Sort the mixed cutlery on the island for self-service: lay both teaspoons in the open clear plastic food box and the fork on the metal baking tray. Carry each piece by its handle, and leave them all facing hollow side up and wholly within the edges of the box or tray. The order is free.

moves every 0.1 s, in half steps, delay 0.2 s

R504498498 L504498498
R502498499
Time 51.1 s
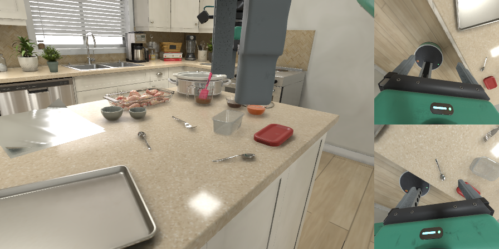C520 R534529402501600500498500600110e621458433 L512510297500600499498501600110e528470207

R496496509499504503500
R489494526498510505500e500518509
R482492543497514508500e506530515
R476494562497518511500e507540519
R472496580497524511500e508550523
R470502594495530512500e504560525
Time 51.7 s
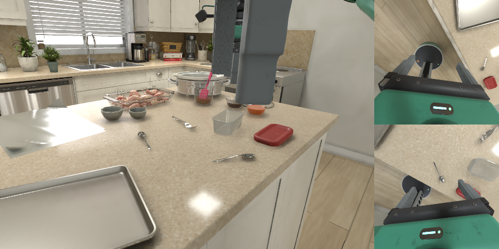C520 R531528407497600499504502600110e622461434 L512510297500600499498501600110e528470207

R470510606493534513500e500570527
R468520616492536511500e496580527
R471532621493538508500e488584524
R473546622494540505500e480590522
R475558617492540502500e465592519
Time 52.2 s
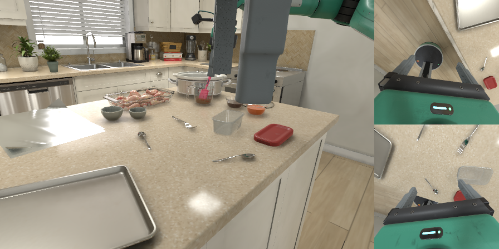C520 R523530434486599495531510595110e624478441 L512510297500600499498501600110e528470207

R474568606493538499500e451590514
R472574594495534496500e444584509
R470576581496532493500
R471574565497530490500
R470570554501528488500e424556492
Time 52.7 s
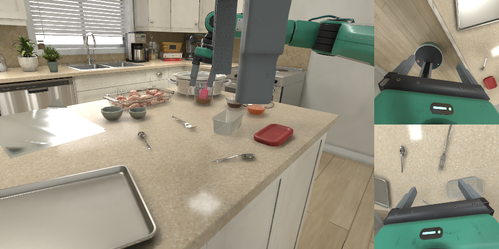C520 R515547464483598493561517577110e615500445 L512510297500600499498501600110e528470207

R468558542502524487500e421540487
R467542533503520489500e424528483
R472532524505518488500e427524482
R475522517506516490500e434514482
R478514514507512492500e443508482
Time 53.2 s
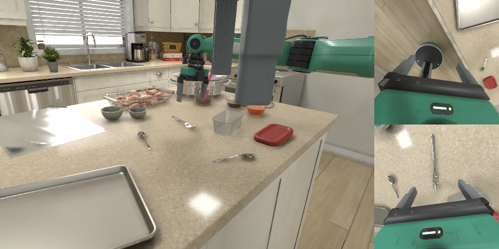C520 R506564478492599494579510561110e596513443 L512510297500600499498501600110e528470207

R483506511505510493500e452502482
R488500506503508494500
R492498502503504496500
hold
hold
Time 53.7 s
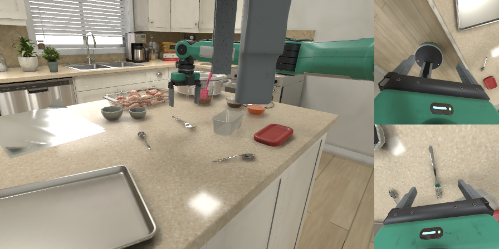C520 R500568482500600499586501552110e583514439 L512510297500600499498501600110e528470207

hold
hold
hold
R504494495
hold
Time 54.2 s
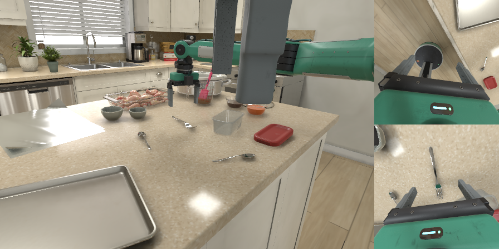C520 R499568483500600499586500551110e582514438 L512510297500600499498501600110e528470207

L503498496
hold
hold
R501498497502500499460
R494508505502500499460
R487522514500500500460
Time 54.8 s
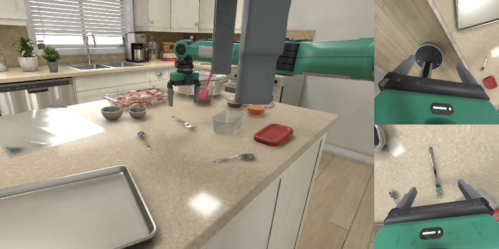C520 R499568482500600500586500551110e583514439 L512510297500600499498501600110e528470207

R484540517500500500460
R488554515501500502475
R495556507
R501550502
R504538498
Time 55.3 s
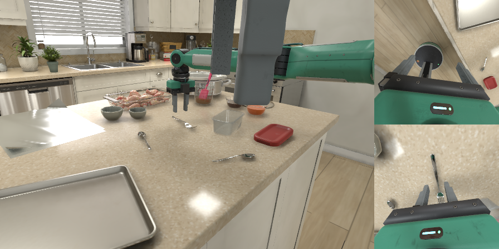C520 R496578486500600500586500551040e575518435 L511510297500600499498501600110e528470207

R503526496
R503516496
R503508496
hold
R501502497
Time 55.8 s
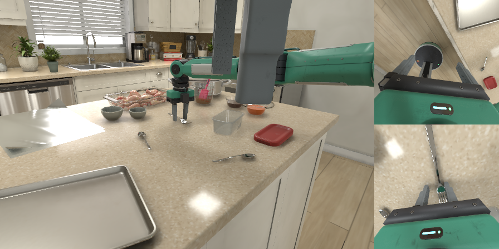C520 R496587487500600500586500551040e573521433 L512510297500600499498501600110e528470207

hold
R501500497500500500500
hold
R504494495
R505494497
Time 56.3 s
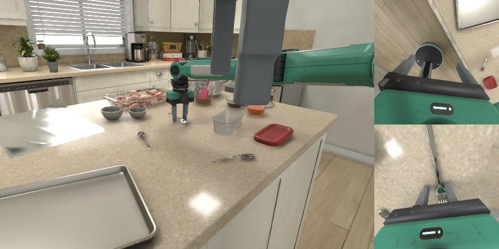C520 R495588487500600500586500551040e572522433 L511510297500600499498501600110e528470207

R501488502504500503500
R497480508509500504500
R495478521516498510500
R491482530524498515500
R486490534527498517500
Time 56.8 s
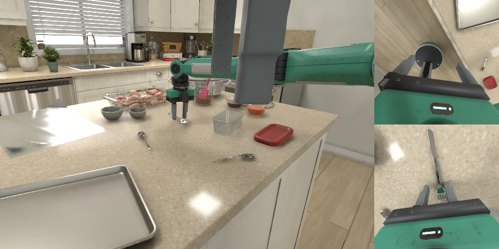C520 R495585488498600505586500552040e574521434 L511510297500600499498501600110e528470207

R486500534524498517500
R489508526516498510500
R495512516
R497508506501500502500
R501504502
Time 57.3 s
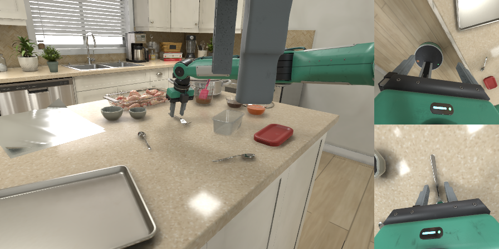C520 R491586497486596523585499553040e579521436 L512510297500600499498501600110e528470207

R504500498501500502500
hold
hold
hold
R503500496500500500460
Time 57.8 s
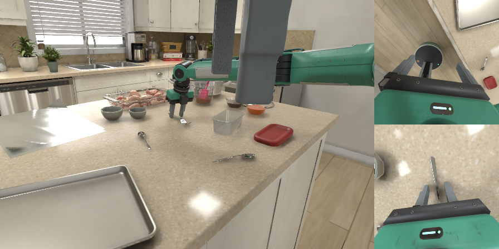C520 R491587498485596523585500553040e578522436 L512510297500600499498501600110e528470207

R503500496
hold
R504498498
hold
hold
R502476495
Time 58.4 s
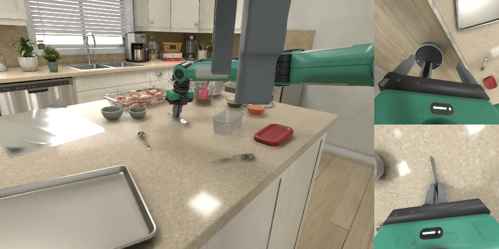C520 R491587498485596523585500553007e578522436 L512510297500600499498501600110e528470207

R500454487
R495440464e509476509
R489440436e519476510
R484452413e518484509
R480468402
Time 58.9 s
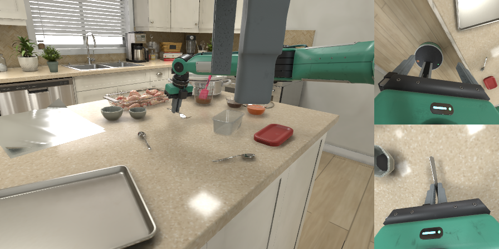C520 R489579493485596523585500553007e581519437 L512510297500600499498501600110e528470207

R476478398
R475484396
R477490395
R478492394
R478496394
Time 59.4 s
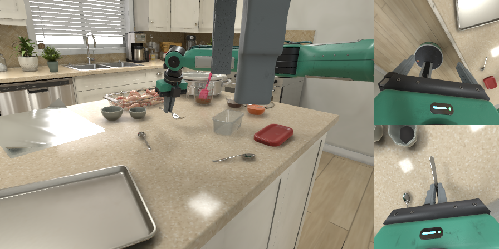C520 R483572467485596524585500553007e585516439 L511510297500600499498501600110e528470207

R478498392499500498500e466504486
R477498395e462504484
R477496395
R479500396
R478500394
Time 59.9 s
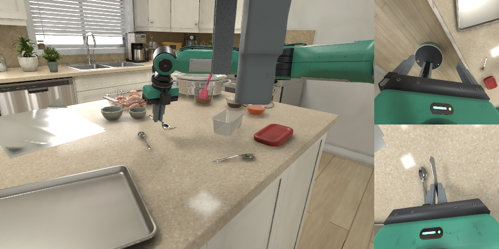C520 R476571439485596524585500553007e579518437 L512510297500600499498501600110e528470207

R477498395
R478498397
R477498395
R477498395e444510462
R478498397
